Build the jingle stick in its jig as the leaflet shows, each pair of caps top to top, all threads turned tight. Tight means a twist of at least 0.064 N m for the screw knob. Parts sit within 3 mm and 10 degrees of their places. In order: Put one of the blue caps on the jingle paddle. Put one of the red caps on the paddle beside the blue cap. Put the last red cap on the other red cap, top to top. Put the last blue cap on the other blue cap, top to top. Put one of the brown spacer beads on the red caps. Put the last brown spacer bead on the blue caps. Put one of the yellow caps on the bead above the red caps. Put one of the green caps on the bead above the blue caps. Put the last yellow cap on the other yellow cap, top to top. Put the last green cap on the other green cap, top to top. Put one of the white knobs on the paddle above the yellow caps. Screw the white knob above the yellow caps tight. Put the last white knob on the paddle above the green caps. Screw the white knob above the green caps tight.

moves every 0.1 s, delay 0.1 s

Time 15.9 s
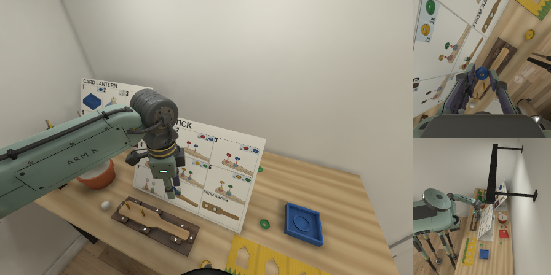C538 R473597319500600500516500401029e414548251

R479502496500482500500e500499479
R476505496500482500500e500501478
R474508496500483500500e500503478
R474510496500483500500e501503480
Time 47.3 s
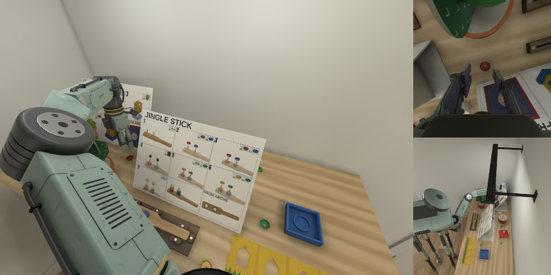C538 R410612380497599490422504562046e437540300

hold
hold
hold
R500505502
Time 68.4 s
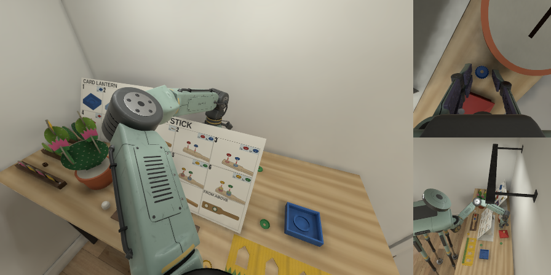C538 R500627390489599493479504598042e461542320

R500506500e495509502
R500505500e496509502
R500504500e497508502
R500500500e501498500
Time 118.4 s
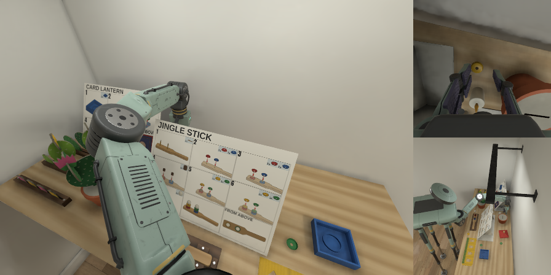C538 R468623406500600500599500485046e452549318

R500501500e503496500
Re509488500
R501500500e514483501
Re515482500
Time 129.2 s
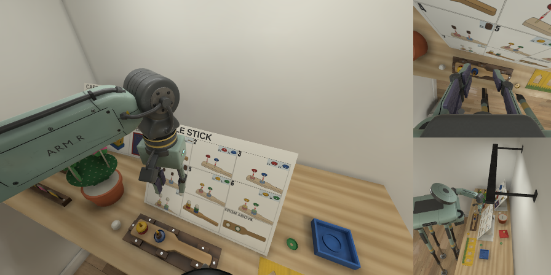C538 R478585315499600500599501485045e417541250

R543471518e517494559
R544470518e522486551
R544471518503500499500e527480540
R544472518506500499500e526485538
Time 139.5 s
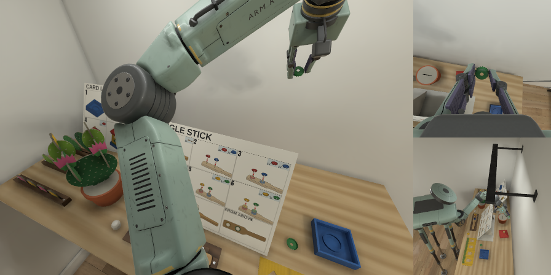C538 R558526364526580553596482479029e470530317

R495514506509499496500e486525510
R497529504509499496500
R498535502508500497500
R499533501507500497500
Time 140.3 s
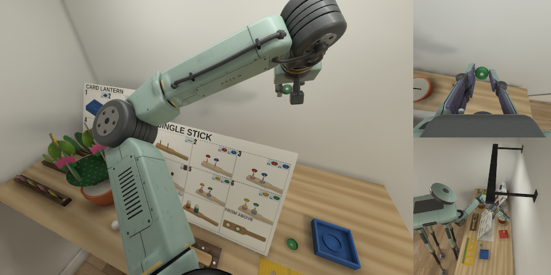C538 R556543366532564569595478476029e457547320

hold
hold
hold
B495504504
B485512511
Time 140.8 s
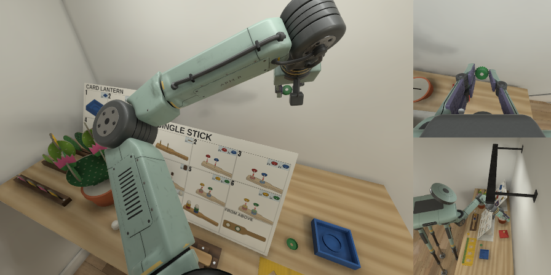C538 R556543366532564569595479476029e457547320

R499499499500500499500 B474521519
R497497497 B465528525
B458533530
R499499499 B455535532
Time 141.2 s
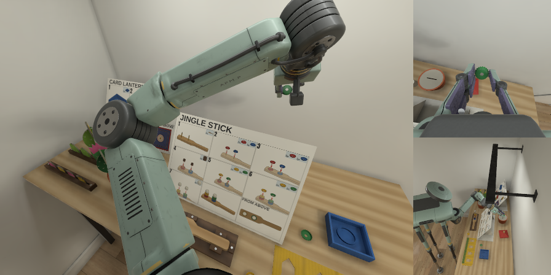C538 R556543366533564569594478476029e457547320

B453537533
B455535532
B459532530
B466527525
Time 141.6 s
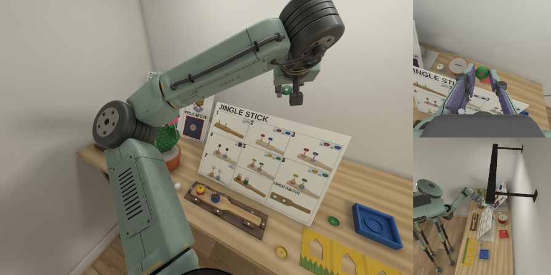C538 R556543366533564569594478476029e457548321

B475520518
B485512511
hold
hold
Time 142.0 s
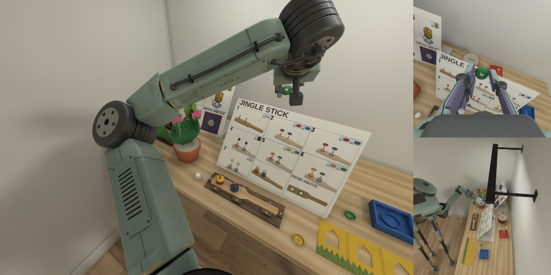C538 R556543366533564569594478476029e457548321

hold
hold
hold
hold
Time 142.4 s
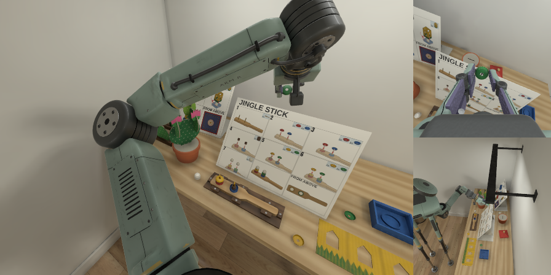C538 R556543366533564569594478476029e457547320

hold
hold
R497496498497500501500
R494495496494501503500
R489506491491501505500
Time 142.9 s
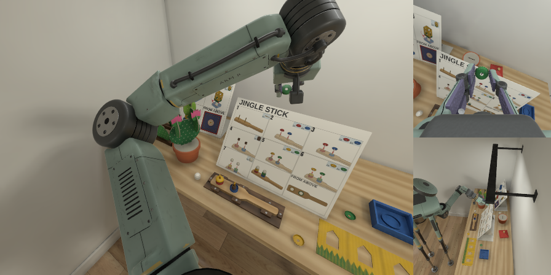C538 R554542365532568566595479476029e457546320

R483521487489501507500
R478535484487502507500
R476544482486502508500e483517497
R476548482487502508500e481516494
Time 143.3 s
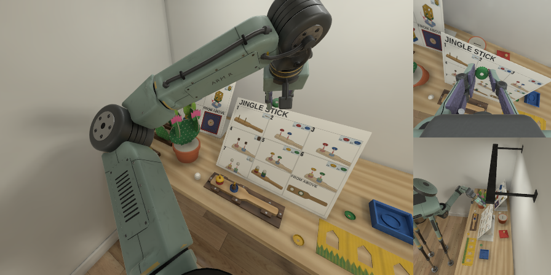C538 R546555359526581553596484477029e452551319

R476547482487501508500e478506487
R476548482486501507500e478508487
R476549482486502507500e482515491
R478549483486502507500e484512491
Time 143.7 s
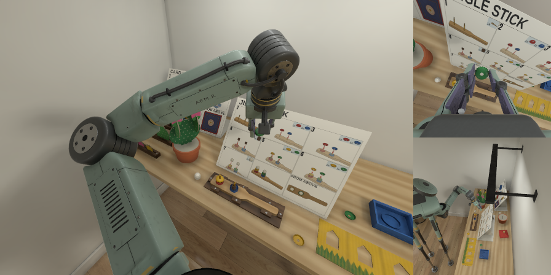C538 R537573352519590538597489478029e446554315

R477549484486502508500e483504487
R478547484487501508500e486506490
R478549484487501508500
R482545486487502507500
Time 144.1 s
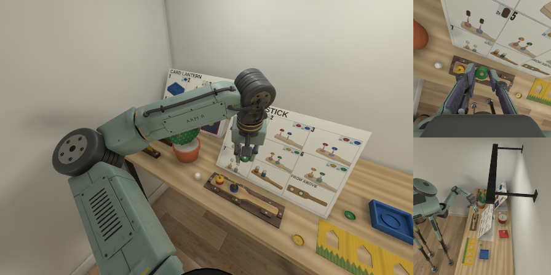C538 R528594345510598519597495477029e439558311

R486539489487502507500
R491530493490501506500e503508504
R495521496493501505500e503496502
R498513498e502489499
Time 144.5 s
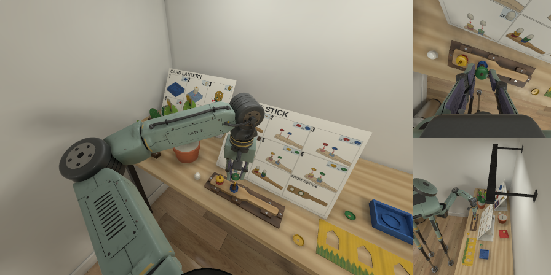C538 R523609340501600502597499476029e437565311

R500508500e500488497
R500504500
R500502500
R500501500
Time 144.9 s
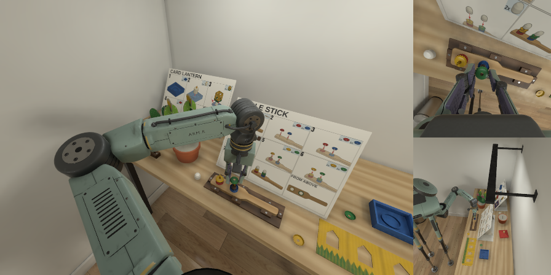C538 R522612340500600501597500475029e438562311

R500501500499500500500
hold
hold
hold
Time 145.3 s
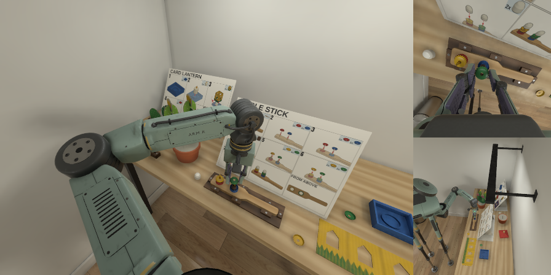C538 R522612340500600500597500475029e438562311

R502500499
R503500499
R503500499
R501501499
R500503500
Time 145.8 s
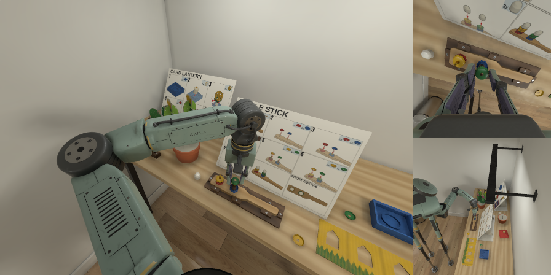C538 R523612340500600500597500475029e438562312

R500504500
R500505500
R500505500
R500505500
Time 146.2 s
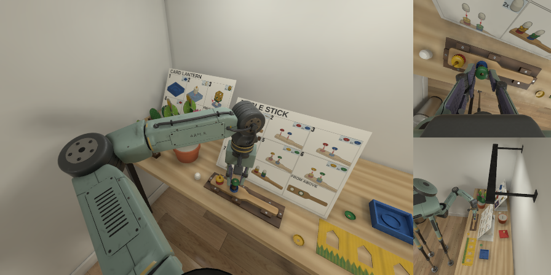C538 R523614340500600500597500475029e438563312

R500505500
R500506500
R499506500
R499505500
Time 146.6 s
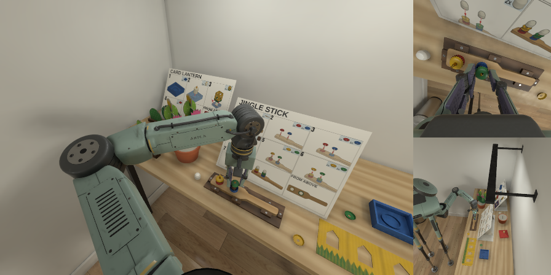C538 R523616340500600500597500475029e438564312

R500505500
R500505500
R500505500
R500504500
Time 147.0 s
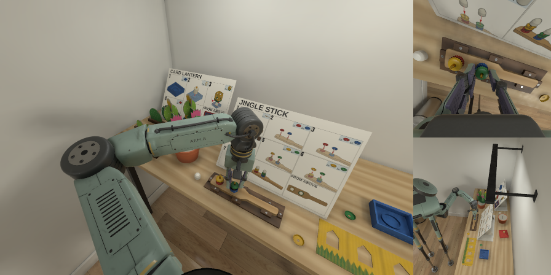C538 R523618340500600500597500475029e438565312

R500502500500500500513
R500501500
hold
hold
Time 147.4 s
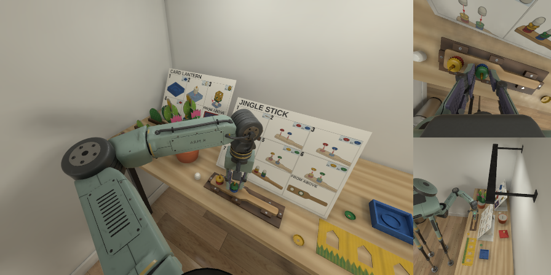C538 R523620340500600500597500475033e438566312

hold
hold
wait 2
R501490500500500500503
R502479499e501487499
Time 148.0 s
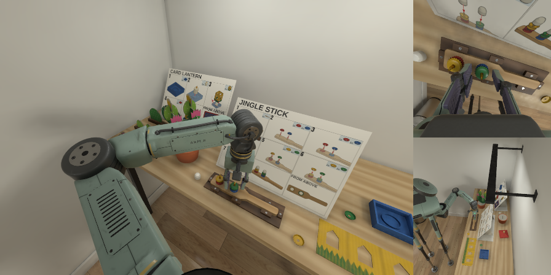C538 R523620340500600500597500475042e438566312

R506475494e505484501
R513478487e508485504
R525486476e517487511
R536494466e525487517
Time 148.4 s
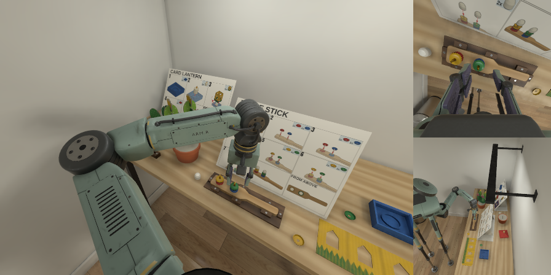C538 R526611337500600500597500475045e440560312

R541501460e531488520
R541505460e535490521
R541508460e539491521
R542510460e544491521
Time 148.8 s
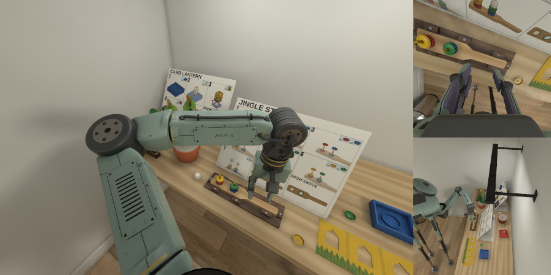C538 R542610322499600500597501475045e452555321

R541512461500500499500e547492519
R539515462e549495517
R533518468e544499513
R525520475e536503510
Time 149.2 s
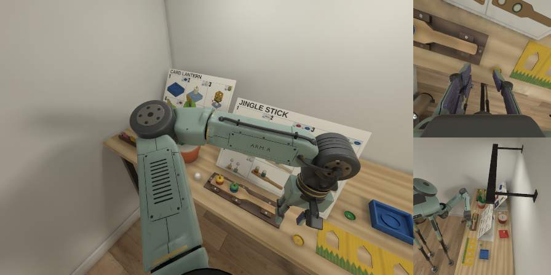C538 R559615306499600501597501475045e473551329

R515518485e523504506
R507513494
R501508499
R500504500
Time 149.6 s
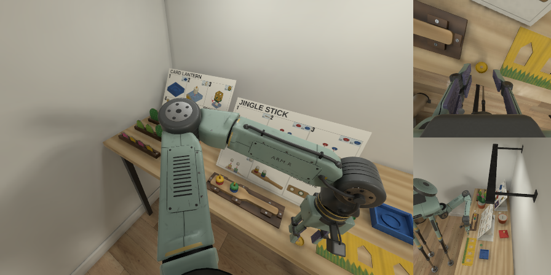C538 R567622299499600501597501475045e484552332

hold
hold
hold
R500504501
R500509502500500500497
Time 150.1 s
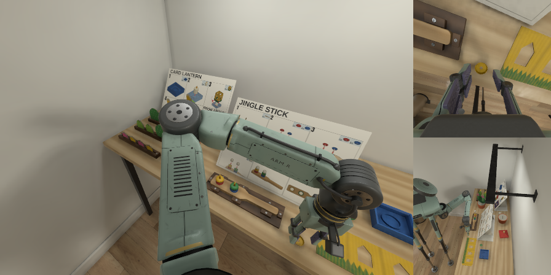C538 R567623299500600500597500475045e483553332

R500512502
R499512501
R499509501
R500506501
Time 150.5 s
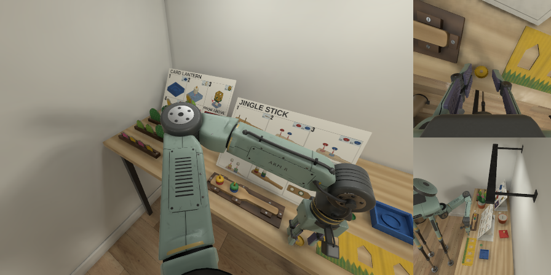C538 R567628299500600500597500475042e484555333

hold
hold
R500500500500500500482
hold
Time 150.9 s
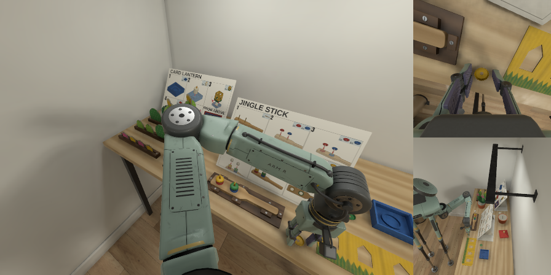C538 R567629300500600500597500475042e484556333

hold
hold
hold
hold
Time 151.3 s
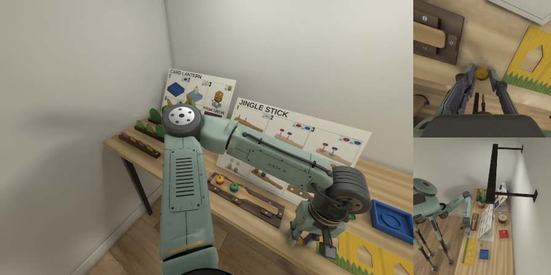C538 R567629300500600500597500475030e484556333

R500498500
R499491501500500500490
R496482503
R487474511
R477470520e465489488
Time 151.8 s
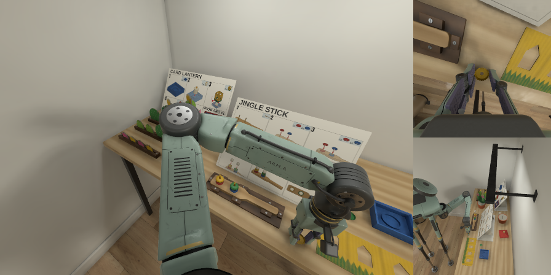C538 R566625300500600500597500475029e482555333

R469473527
R464478531
R461483534
R460486535
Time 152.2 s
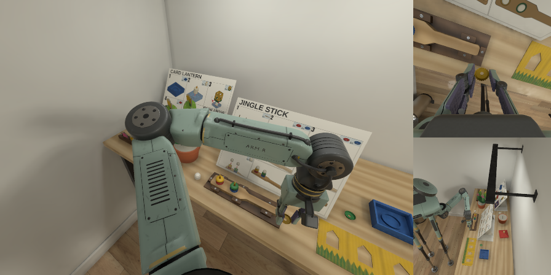C538 R554614310501600500597499475029e465553326

R461489534e460506479
R461491534e464505478
R461493534e468507479
R460493535e471508479
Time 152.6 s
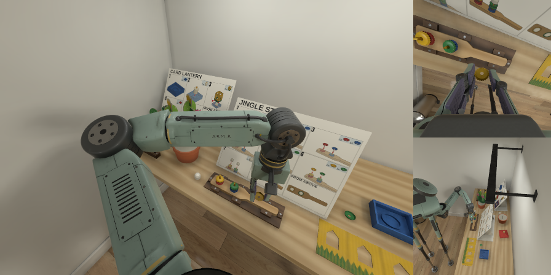C538 R537609324501600500597499475029e447556317

R460495536e474508480
R461497535e478508482
R465501531e482508485
R470505526
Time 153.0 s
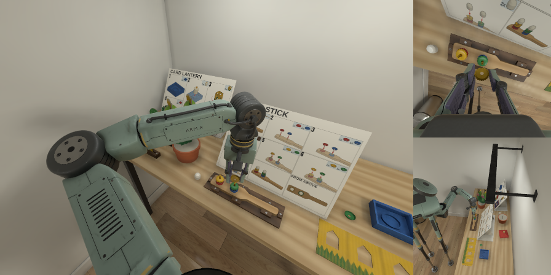C538 R518607341501600500597499475029e434561307

R480509518
R489511510
R496511504
R499508501
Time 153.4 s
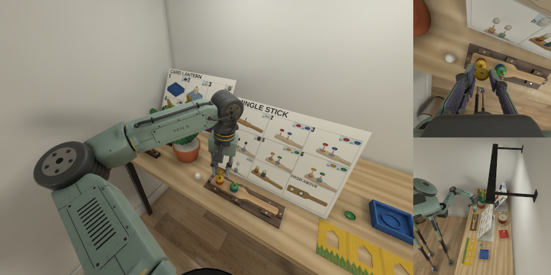C538 R510610347500600500597500475029e432564305

R500505500
R500503500
hold
hold
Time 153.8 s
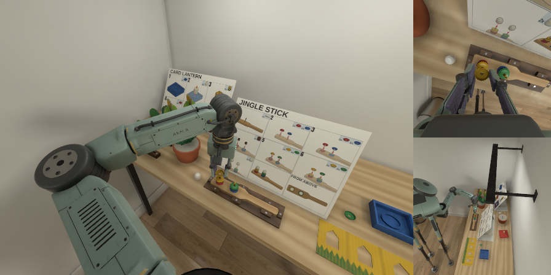C538 R510612347500600500597500475029e431565305

hold
R501501500
R502502500
R502503500
R501504500
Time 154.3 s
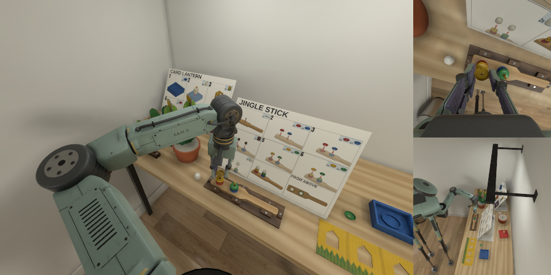C538 R511613347500600500597500475029e432565305

R500506500
R500506500
R500506500
R500506500
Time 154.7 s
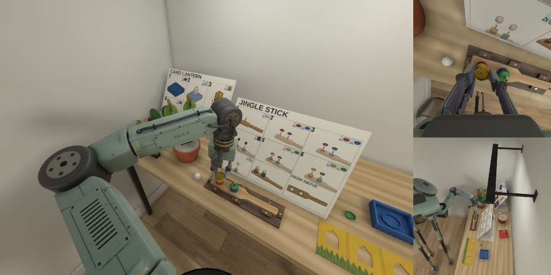C538 R511615347500600500597500475029e431566305

R500506500
R500500500
hold
hold
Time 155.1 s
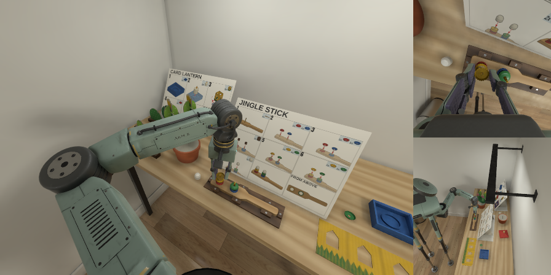C538 R511616347500600500597500475029e431567305

hold
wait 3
R499500500
hold
R499502500
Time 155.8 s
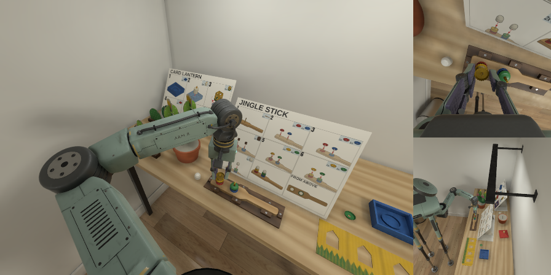C538 R511616347500600500597500475029e431567305

R499504500
R500505500
R500505500
R500504500
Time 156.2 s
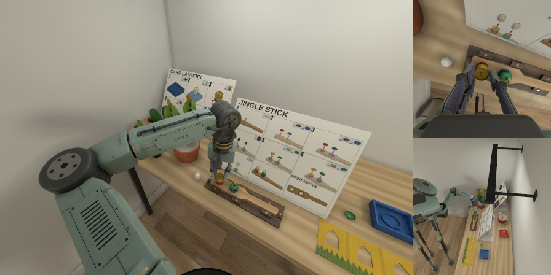C538 R510617347500600500597500475029e431568305

R500502500500500500512
hold
hold
hold
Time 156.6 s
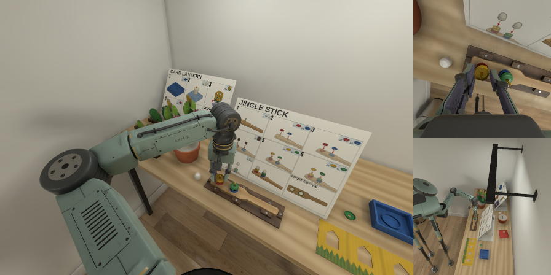C538 R510618347500600500597500475038e431568305

hold
hold
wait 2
R500491501504498499504
R502481500509495498500
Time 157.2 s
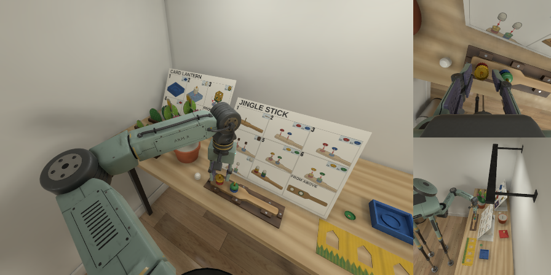C538 R510618347500600501597500475041e431568305

R510475496513492497500
R520474490514490496500
R532478484512490494500e507482503
R542483479509490492500e514483511
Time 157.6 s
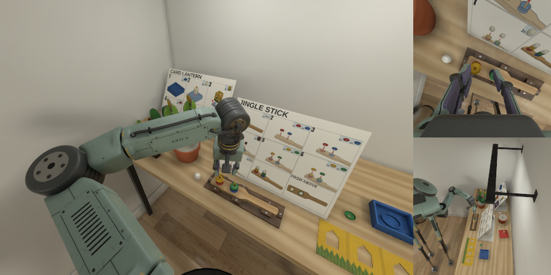C538 R516608345504598519599499487045e430564303

R546488476505490492500e521486519
R549491474501490492500e528485524
R549492475498490492500e533485525
R549493476497490492500e536487525
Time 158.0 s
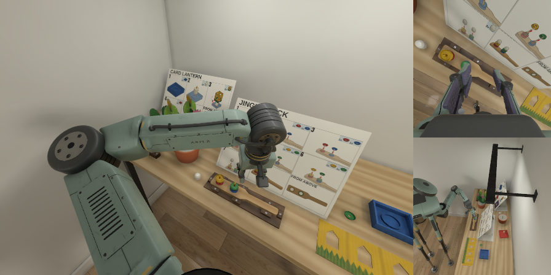C538 R536603335511596527599489502045e438557310

R550494478498491491500e538488523
R553493479499491489500e538487520
R553493482501491487500e536489517
R553493486502491485500e535492515
